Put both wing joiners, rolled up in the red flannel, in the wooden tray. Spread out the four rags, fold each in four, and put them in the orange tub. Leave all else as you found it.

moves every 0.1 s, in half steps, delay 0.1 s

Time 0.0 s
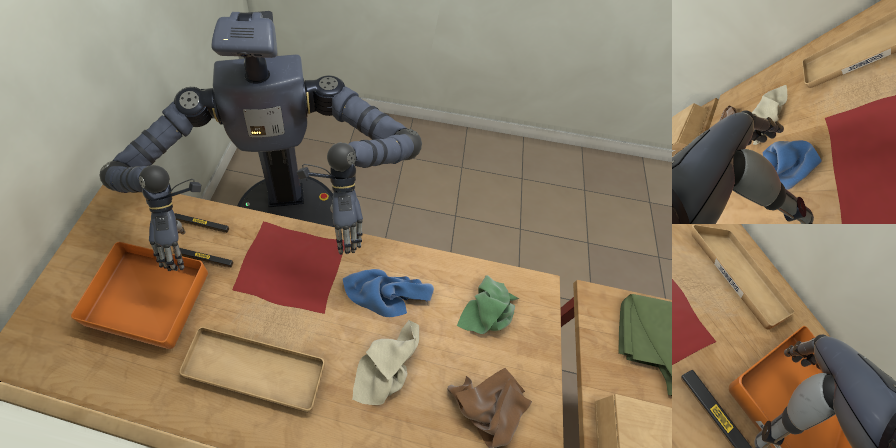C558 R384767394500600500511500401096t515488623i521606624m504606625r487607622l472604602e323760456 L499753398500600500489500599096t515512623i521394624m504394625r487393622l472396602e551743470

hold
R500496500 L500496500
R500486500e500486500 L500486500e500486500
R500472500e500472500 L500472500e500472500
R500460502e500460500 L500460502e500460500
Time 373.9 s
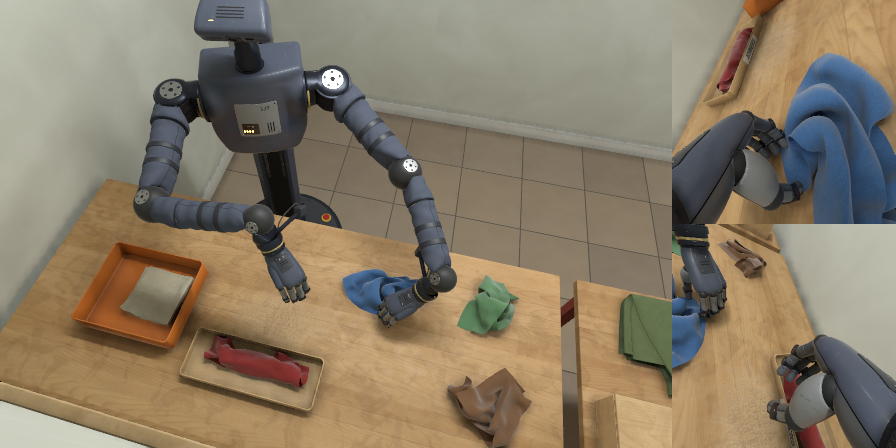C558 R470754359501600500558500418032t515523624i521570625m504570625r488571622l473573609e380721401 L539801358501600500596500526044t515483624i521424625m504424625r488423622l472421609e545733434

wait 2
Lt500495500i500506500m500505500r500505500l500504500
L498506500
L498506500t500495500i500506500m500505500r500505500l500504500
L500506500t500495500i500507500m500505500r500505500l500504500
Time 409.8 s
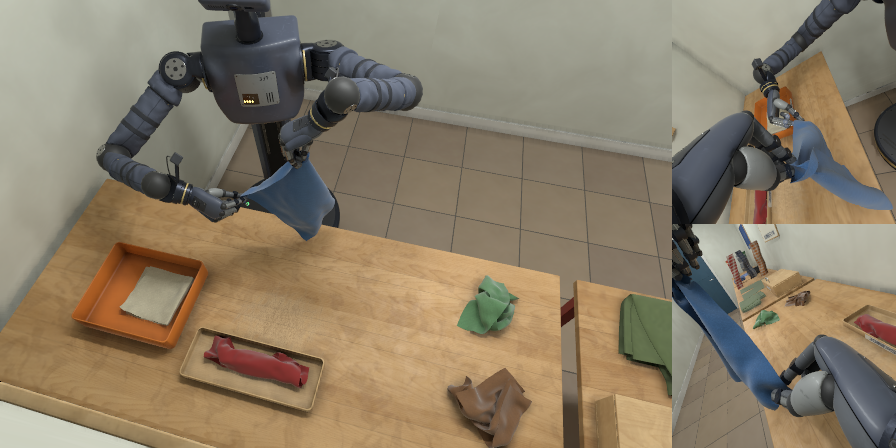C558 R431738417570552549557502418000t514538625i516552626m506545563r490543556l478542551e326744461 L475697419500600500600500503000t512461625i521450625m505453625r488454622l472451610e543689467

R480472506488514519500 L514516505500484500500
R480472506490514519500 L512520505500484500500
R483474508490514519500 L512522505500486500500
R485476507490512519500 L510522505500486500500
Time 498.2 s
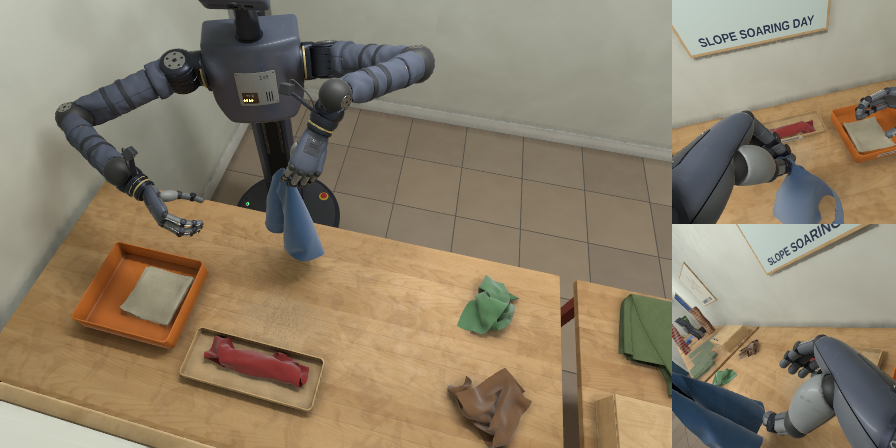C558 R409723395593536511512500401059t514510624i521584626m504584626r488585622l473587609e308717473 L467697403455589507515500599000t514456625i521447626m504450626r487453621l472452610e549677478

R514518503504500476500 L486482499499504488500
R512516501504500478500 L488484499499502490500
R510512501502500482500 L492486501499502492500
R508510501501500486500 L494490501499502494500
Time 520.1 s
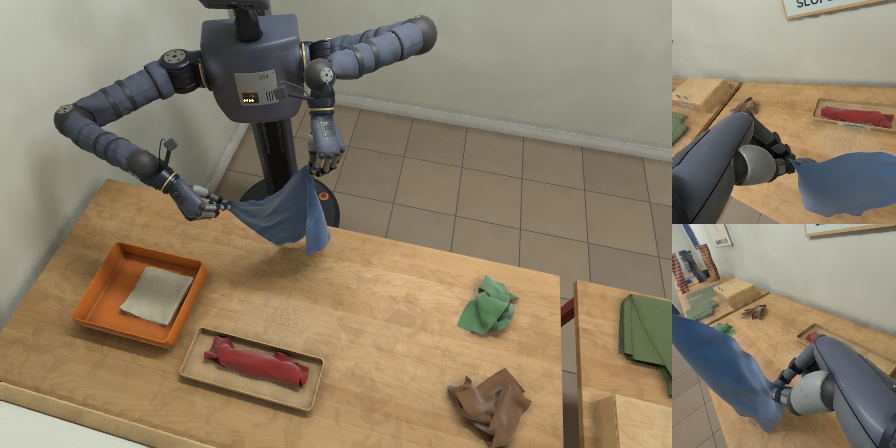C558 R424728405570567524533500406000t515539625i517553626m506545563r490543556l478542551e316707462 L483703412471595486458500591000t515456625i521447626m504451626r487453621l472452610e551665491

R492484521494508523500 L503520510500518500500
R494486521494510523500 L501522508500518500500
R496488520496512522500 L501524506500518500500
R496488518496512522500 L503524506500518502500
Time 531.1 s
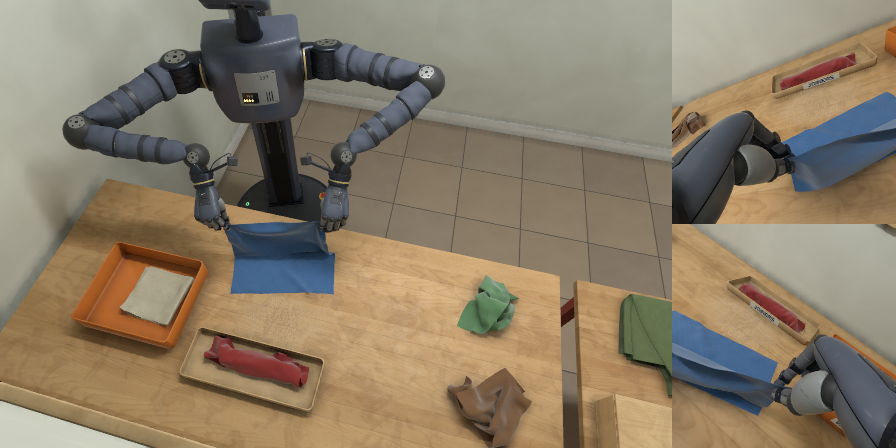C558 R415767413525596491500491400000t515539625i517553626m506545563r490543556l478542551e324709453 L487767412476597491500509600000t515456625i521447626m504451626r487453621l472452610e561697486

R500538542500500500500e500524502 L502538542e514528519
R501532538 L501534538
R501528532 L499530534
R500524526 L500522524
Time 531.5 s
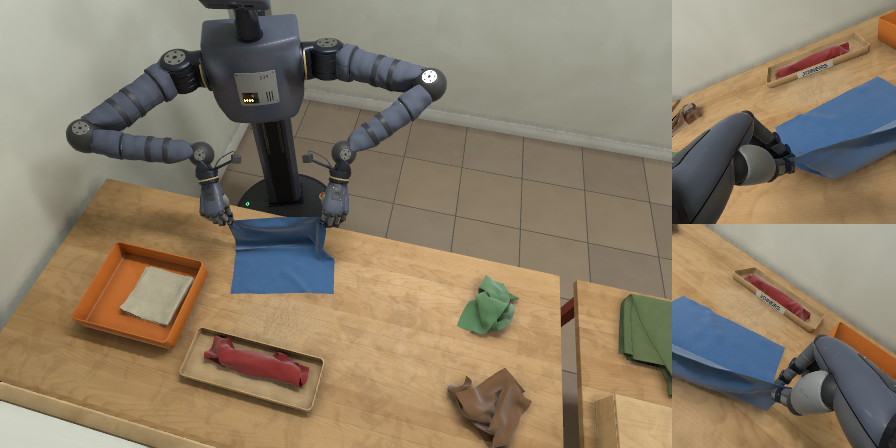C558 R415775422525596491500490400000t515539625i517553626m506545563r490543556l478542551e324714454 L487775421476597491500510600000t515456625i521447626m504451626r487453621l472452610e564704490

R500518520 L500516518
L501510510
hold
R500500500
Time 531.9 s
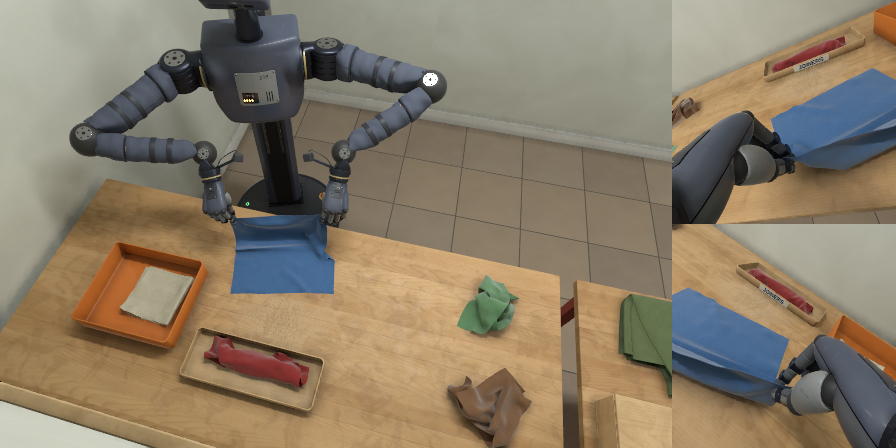C558 R415778426525596491500491400000t515539625i517553626m506545563r490543556l478542551e324717454 L487779425476597491500509600000t515456625i521447626m504451626r487453621l472452610e565706491

hold
hold
hold
R504488502 L504488500
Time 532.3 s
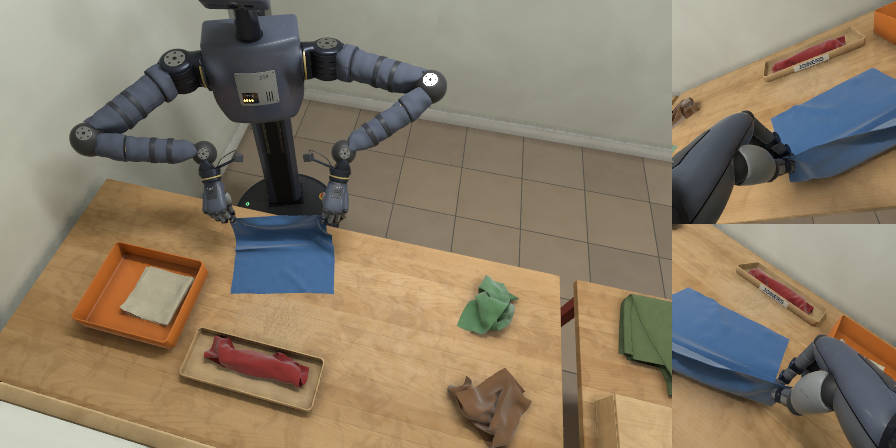C558 R415779426525596491500491400000t515539625i517553626m506545563r490543556l478542551e324717454 L487779425476597491500509600000t515456625i521447626m504451626r487453621l472452610e565706491

R510476501502500500500 L508476501502502500500
R514464501504500500500 L512464501504502502500
R514458501506500499500e513472489 L514458501504500502500
R514452499506500499500e511464489 L514452499506500499500e506466518
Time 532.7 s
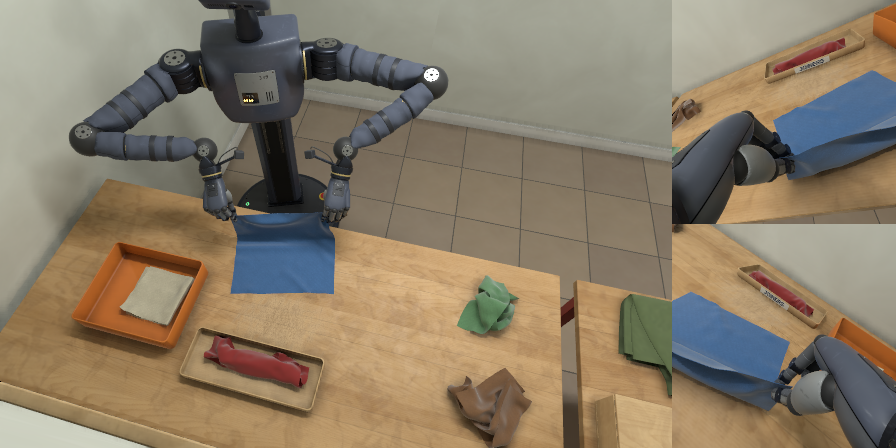C558 R417774426525597492500492400000t515539625i517553626m506545563r490543556l478542551e325715452 L488774425475597493501508600000t515456625i521447626m504451626r487453621l472452610e566704494

R512448497506500501500 L512450497508502499500e501464514
R505448492508500501500 L507448491508502499500e499464508
R501456484508500499500 L503454486508500501500
R499476470508500499500 L499474470510500501500
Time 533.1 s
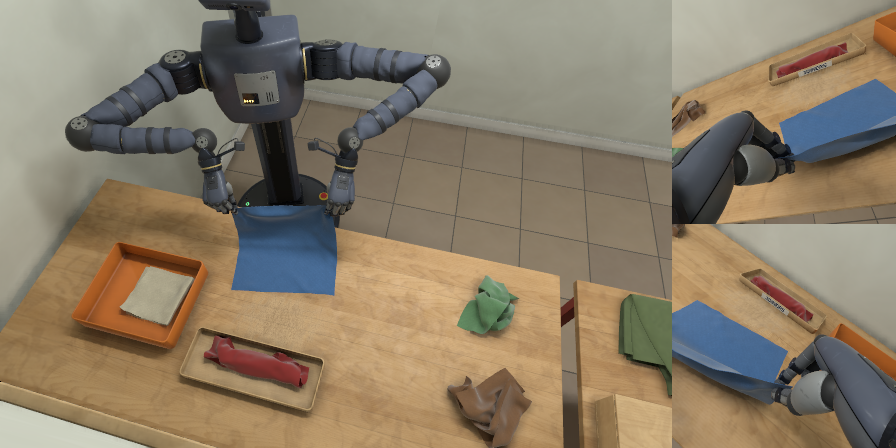C558 R419764425525597497499497400000t515539625i517553626m506545563r490543556l478542551e327707451 L491764425475597497502503600000t515456625i521447626m504451626r487453621l472452610e567697497

R500502458510500499500 L498502456510500499500
R500520450510500499500 L498520450510500499500
R500528452510500499500 L498528452510500499500
R498530454510500501500 L500528454510500499500
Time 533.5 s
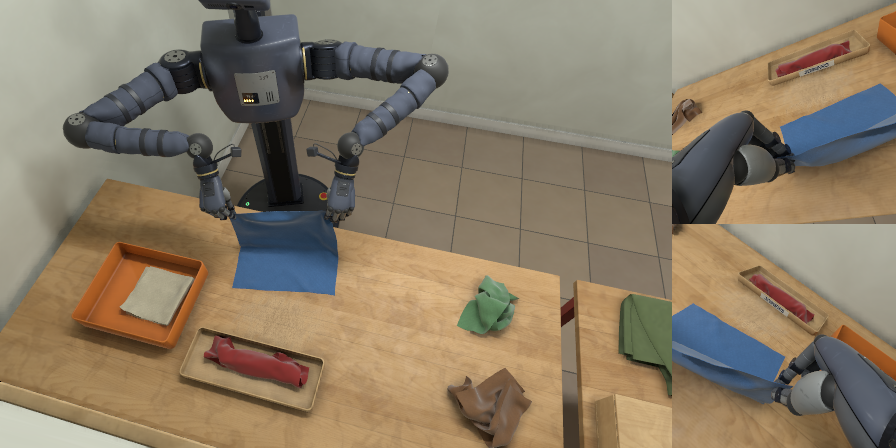C558 R419762417525597504499504400000t515539625i517553626m506545563r490543556l478542551e327706451 L491762417475597505502496600000t515456625i521447626m504451626r487453621l472452610e563693490

R498528456510500501500 L500526454510500499500
R500526454512500499500e515502489 L500526454510500501500e470500454
R500528452512500499500e517500486 L500528454510500501500e468502455
R500528454510500499500 L500530454510500499500e468506457
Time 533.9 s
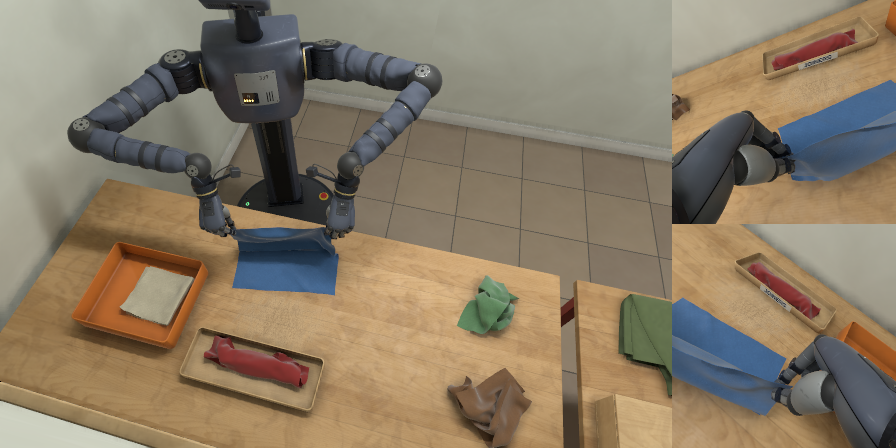C558 R419768408525596512500513401000t515539625i517553626m506545563r490543556l478542551e330708449 L491768407475596512502488599000t515456625i521446626m504451626r487453621l472452610e557694480

R498532456510502499500 L498530454510500499500
R498532458510502501500 L498532458510500499500
R498536460508500501500 L498536460510498499500
R501538462508500499500 L501538462508498499500
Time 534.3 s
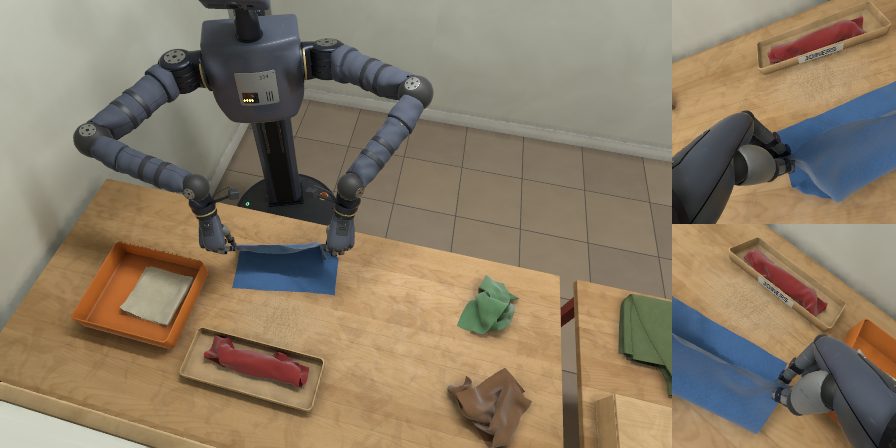C558 R419775398525595520499521402000t515539625i517553626m506545563r490543556l478542551e334710446 L490775398475595520502479598000t515456625i521446626m504451626r487453621l472452610e550696471

R499538462508500499500 L501538462508500499500
R499538464508500499500 L499538464508500499500
R499538466506500499500 L499540466506500499500
R499540468506500499500 L499542466506500499500
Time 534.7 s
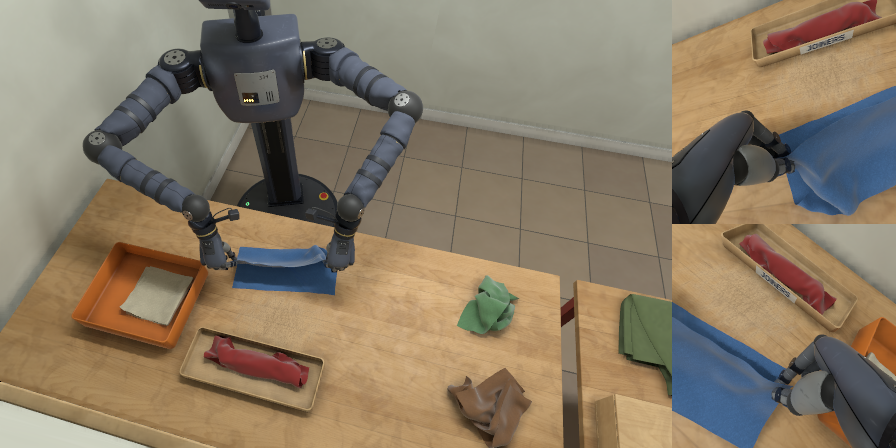C558 R419784390525593526499528404000t515539625i517553626m506545563r490543556l478542551e339714443 L490783390476593527502473596000t515456625i521446626m504451626r487453621l472452610e543703464

R499542468506500499500 L501542468506500499500
R500540472506500499500e529518487 L500538474506500499500
R500534478504500502500e525512490 L500536478504500500500
R501526484502502502500 L499528484502500500500
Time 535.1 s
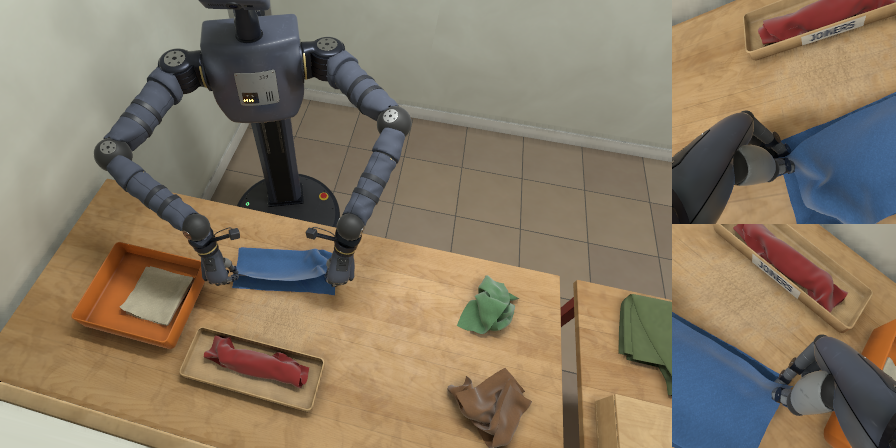C558 R419793384525591531500533405000t515539625i517553626m506545563r490543556l478542551e345719440 L490792383476592532502468595000t515456625i521446626m504451626r487453621l472452610e536711458

R499520490502502500500 L499520490502500500500e481512490
R499510494 L501508494
L500502498
hold
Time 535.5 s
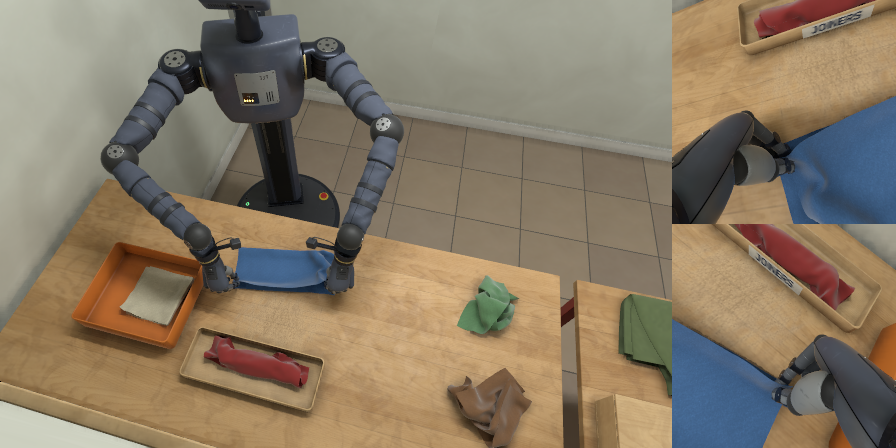C558 R419797381525591533499534406000t515539625i517553626m506545563r490543556l478542551e348721439 L490797380476591533502466594000t515456625i521446626m504451626r487453621l472452610e532715456

hold
hold
R498480504496500500500 L500478504498498500500
R499456510494500501500 L503456508494498501500
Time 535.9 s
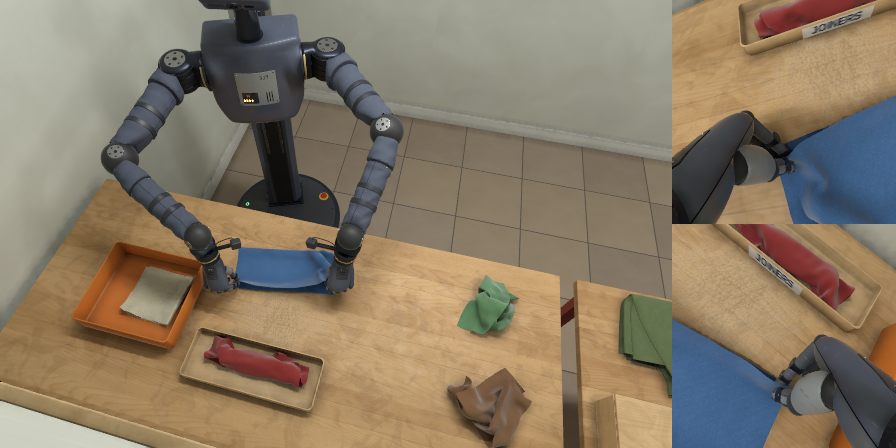C558 R419797381526591533499534406000t515539625i517553626m506545563r490543556l478542551e348721439 L490797380476591533502466594000t515456625i521446626m504451626r487453621l472452610e532715456

R499434514490500501500 L503434514490500501500
R499422516488500501500 L503424516488500501500e534444523
R501416512488498501500 L501416512488498499500
R500412504490498501500e481456508 L501412506490498499500
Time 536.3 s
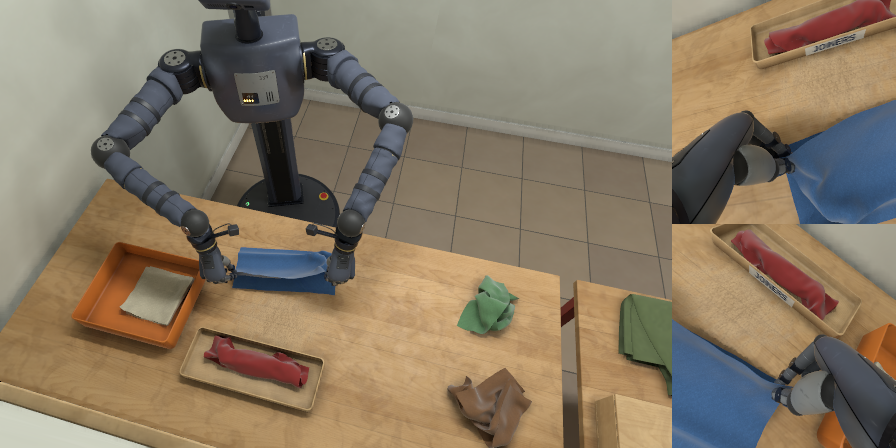C558 R419784383525593526499527404000t515539625i517553626m506545563r490543556l478542551e342715441 L491784382475593527501473596000t515456625i521446626m504451626r487453621l472452610e539705460

R500412498490500501500 L500412498490500501500
R499410494490500501500 L501410492490500501500
R501412490490500499500e494460505 L501410490490500501500
R501410490490500499500e498456504 L501410490490502501500
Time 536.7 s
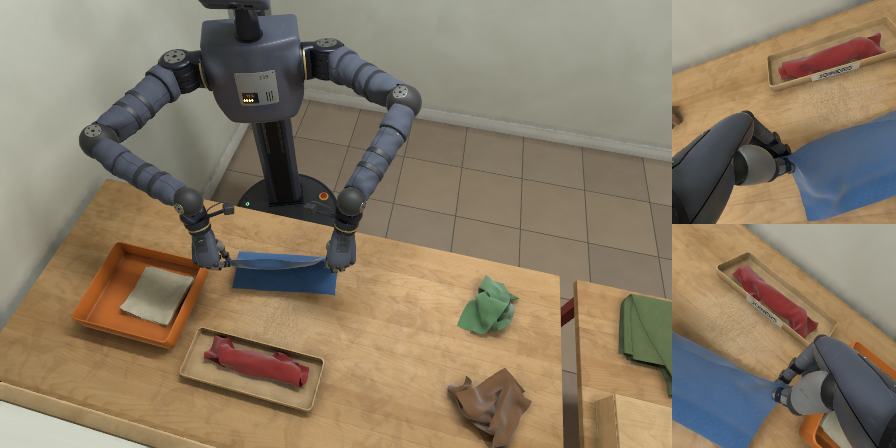C558 R419765383524595518499519402000t515539625i517553626m506545563r490543556l478542551e339706442 L491765382475595519500481598000t515456625i521446626m504451626r487453621l472452610e543696465

R499412490492500501500 L499412490492502501500e501462512
R499412488492500501500 L499412488492500499500
R500412480490500501500 L498412482490500499500
R500414476490500501500 L500416476490500501500
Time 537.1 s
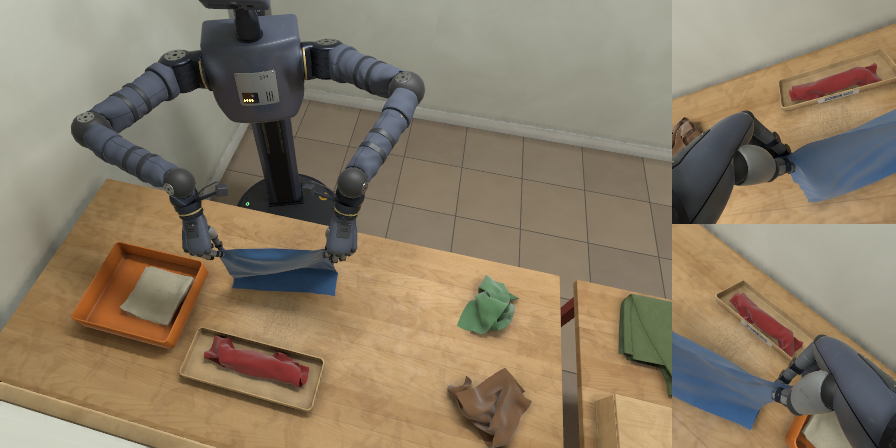C558 R419746380525596512499512401000t515539625i517553626m506545563r490543556l478542551e339697444 L491746379475596512501488599000t515456625i521446626m504451626r487453621l472452610e543687467

R500416472490500501500 L499416470490500501500
R501420468490500499500 L499420468492500501500e477474494
R501428470492500499500 L499428470492500501500e475474492
R500436472492500501500 L500436472492500499500
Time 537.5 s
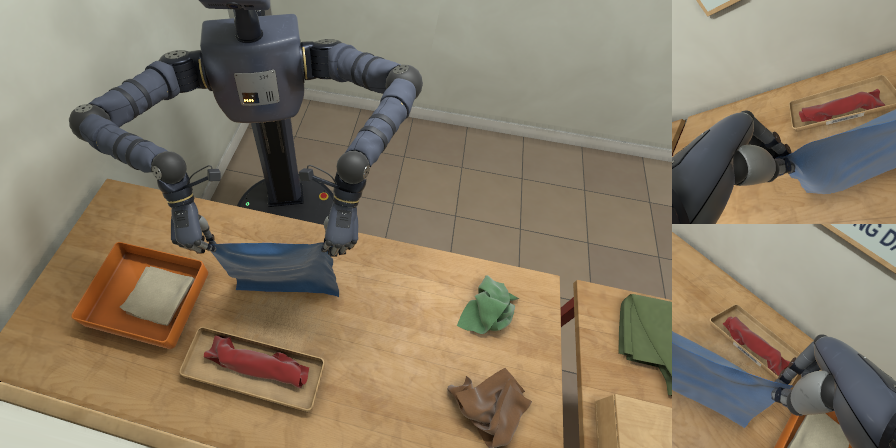C558 R419728374524597504499505400000t515539625i517553626m506545563r490543556l478542551e341691443 L491728373475597505501495600000t515456625i521446626m504451626r487453621l472452610e540682467

R500448478494500501500e516476499 L500450478494500499500
R501464484496500500500e510480501 L501464484496500500500
R499482492 L501480492496500500500
hold
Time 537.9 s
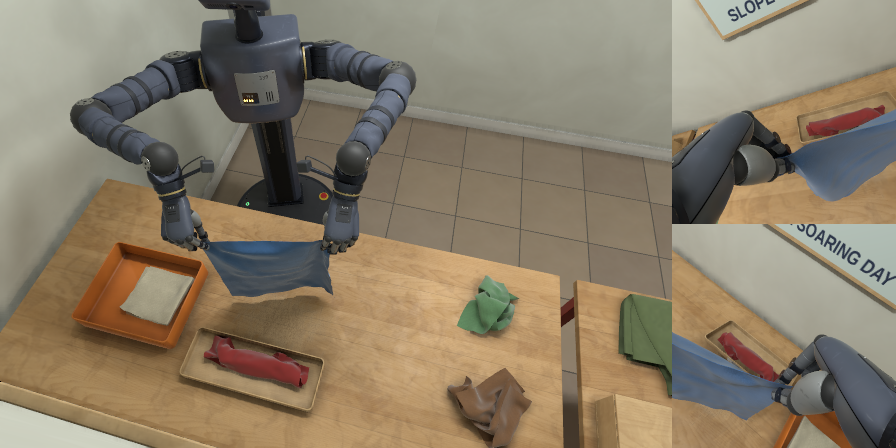C558 R419717369524597500499501400000t515539625i517553626m506545563r490543556l478542551e345686443 L491717368475597501501499600000t515456625i521446626m504451626r487453621l472452610e536679465

hold
hold
hold
hold
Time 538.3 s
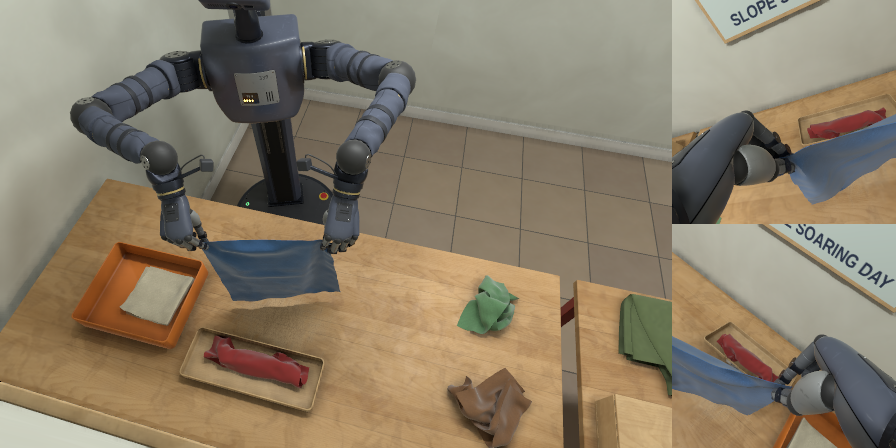C558 R419716369524597500499500400000t515539625i517553626m506545563r490543556l478542551e345686443 L491716368475597500501500600000t515456625i521446626m504451626r487453621l472452610e536679465

R500498500
hold
hold
hold
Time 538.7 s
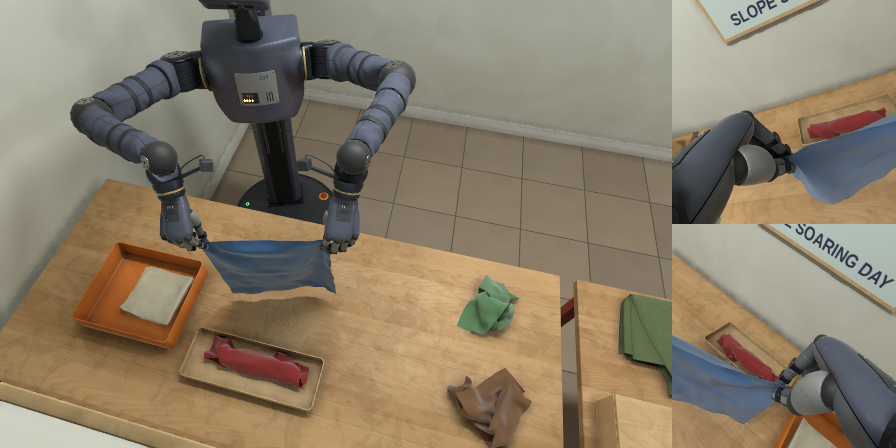C558 R419716369524597500499500400000t515539625i517553626m506545563r490543556l478542551e345686443 L491716368475597500501500600000t515456625i521446626m504451626r487453621l472452610e536679465

hold
hold
hold
hold
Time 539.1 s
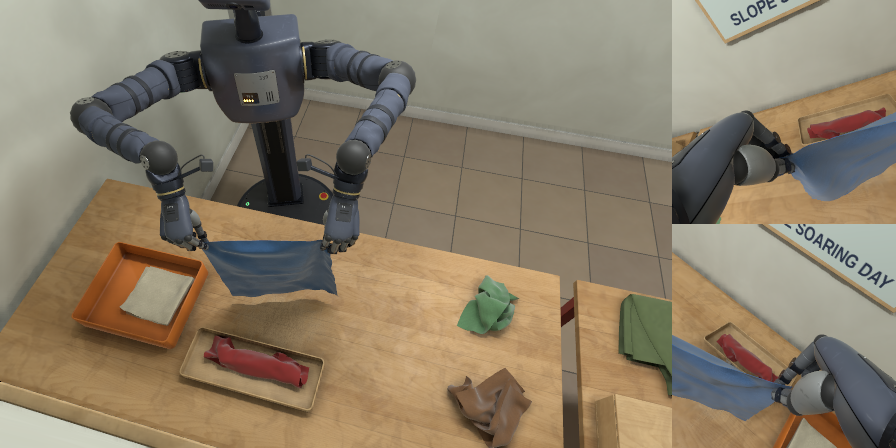C558 R419716369524597500499500400000t515539625i517553626m506545563r490543556l478542551e345686443 L491716368475597500501500600000t515456625i521446626m504451626r487453621l472452610e536679465

hold
hold
hold
hold
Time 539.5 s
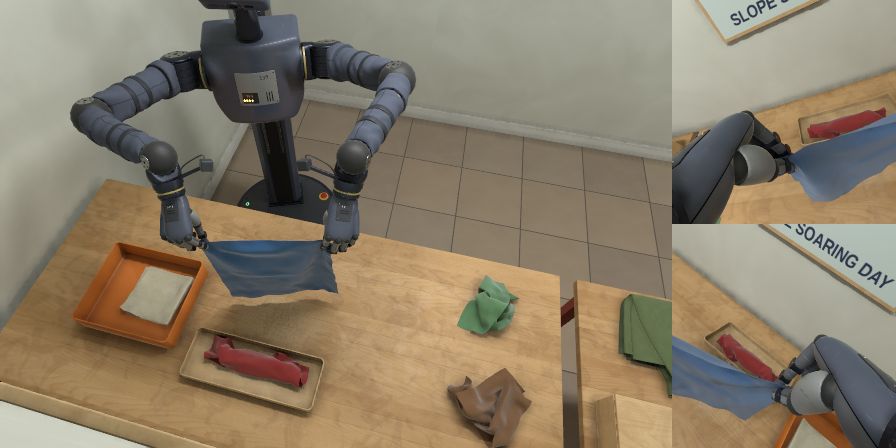C558 R419716369524597500499500400000t515539625i517553626m506545563r490543556l478542551e345686443 L491716368475597500501500600000t515456625i521446626m504451626r487453621l472452610e536679465

hold
R498512504 L500512504
R499524508 L501524508
R499536512500500498500 L501534514
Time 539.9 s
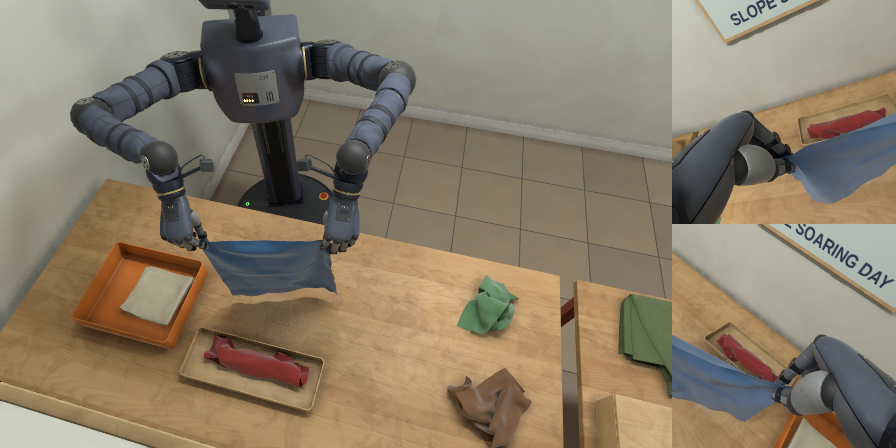C558 R419717369524597500499500400000t515539625i517553626m506545563r490543556l478542551e345687443 L491717368475597500501500600000t515456625i521446626m504451626r487453621l472452610e537679465

R497542516 L502540518
R496542524498500500500 L502542524
R499540534496500500500 L501538532498500500500
R499536538 L499536538
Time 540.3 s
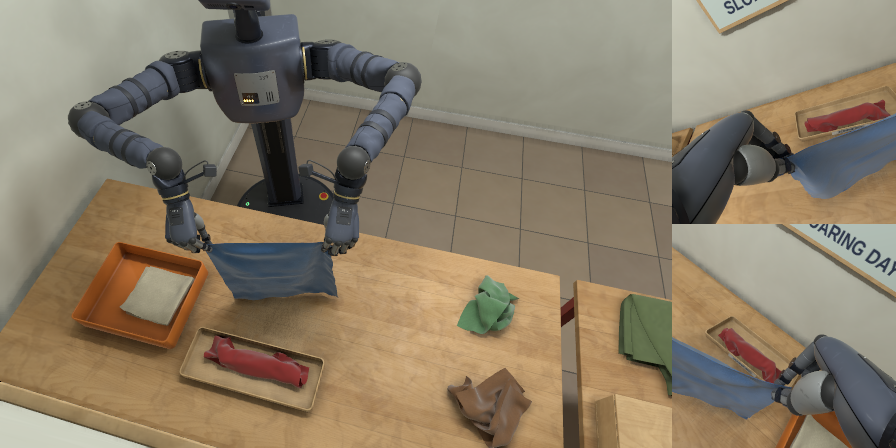C558 R418726372525597499499500400000t515539625i517553626m506545563r490543556l478542551e341690444 L491725372475597500501500600000t515456625i521446626m504451626r487453621l472452610e541682468

R502532542496500498500 L502534542496500500500e531500527
R502532542 L502532542496500500500e529498530
R500534540498498500500 L502532542496500500500
R500534540496498500500e481506512 L500534542
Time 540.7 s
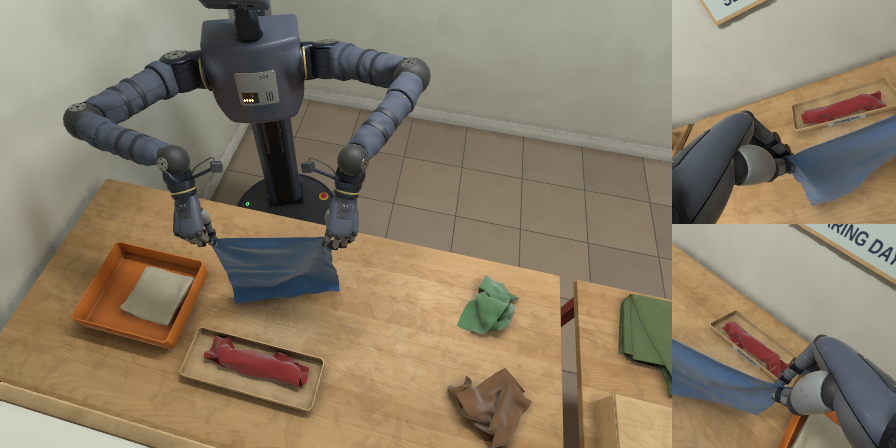C558 R419733381526597496499496400000t515539625i517553626m506545563r490543556l478542551e335694447 L491733380475597497501503600000t515456625i521446626m504451626r487453621l472452610e548682473

R500532540496500500500 L500532542496502500500
R502532542496500500500 L500532542496502500500
R502534542 L500532542496500500500
R502534542496500500500 L500532542496500500500
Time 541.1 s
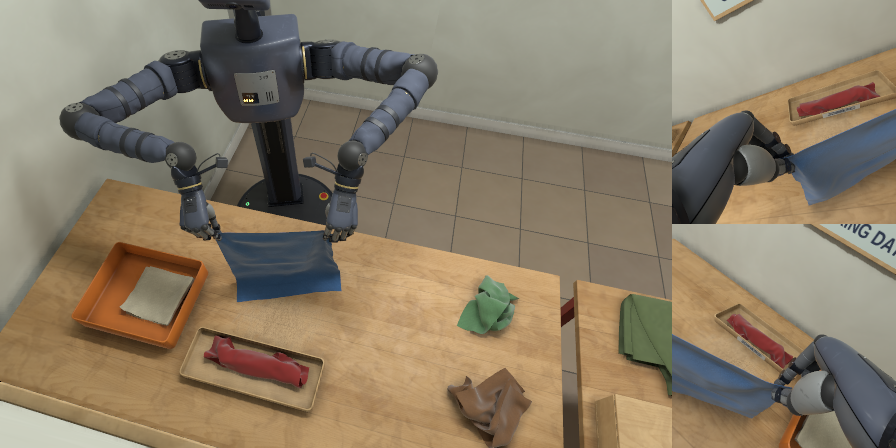C558 R418740389525597493499493400000t515539625i517553626m506545563r490543556l478542551e331696449 L491740389475597494501506600000t515456625i521446626m504451626r487453621l472452610e553684479

R500534540 L500534540
R500534542498500500500 L500534540498500500500e518512521
R500534542498500500500 L502534542498500500500e518512523
R500532540 L502532542498500500500e518514523
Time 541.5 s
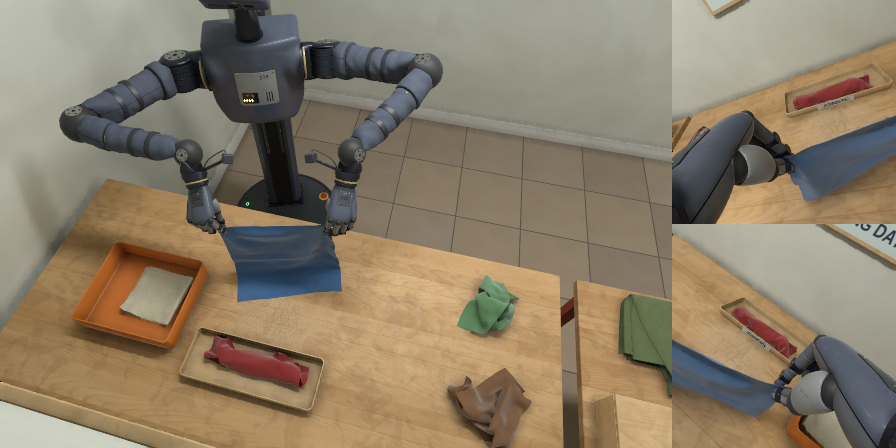C558 R419748398525596491499491400000t515539625i517553626m506545563r490543556l478542551e328699450 L491747398475596492501509600000t515456625i521447626m504451626r487453621l472452610e558687484

R502534540 L502534540
R502534540 L502534540
R502534540 L500534540
R500534540e496512502 L500534540
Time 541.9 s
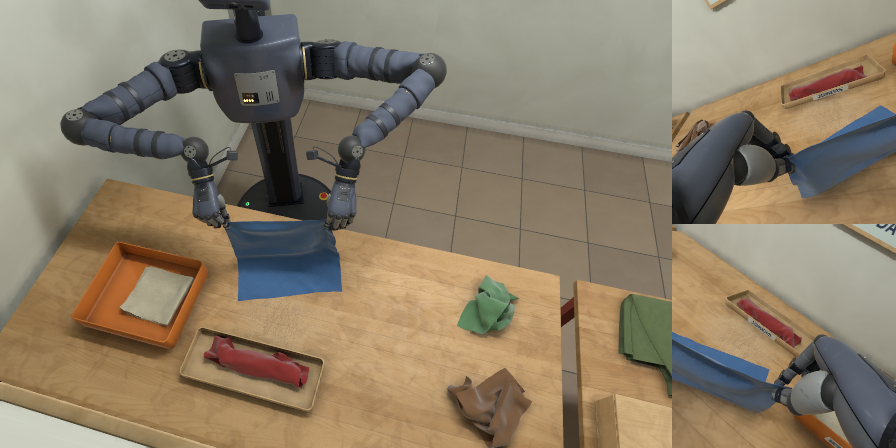C558 R419755407525596490499490400000t515539625i517553626m506545563r490543556l478542551e327703451 L491755406475596491501510600000t515456625i521447626m504451626r487453621l472452610e562691489

R500534540e500512500 L502534540e514520519
R500532540e500516498 L502532540e512516517
R502532540e502518496 L500532540e512516517
R502536540e504522496 L500536540
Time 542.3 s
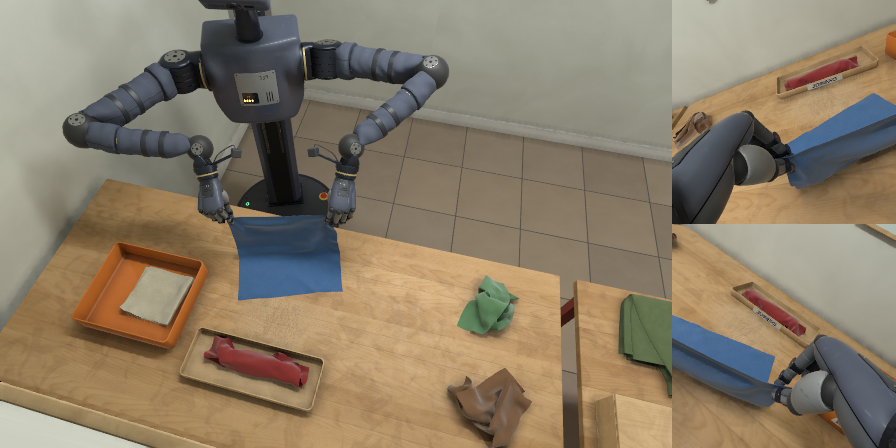C558 R419762416525596490499490400000t515539625i517553626m506545563r490543556l478542551e326706451 L491762415475596491501510600000t515456625i521446626m504451626r487453621l472452610e565695493

R501534538 L499534538
R501530536 L501530536
R499526532 L501526532
R500522526 L500520524
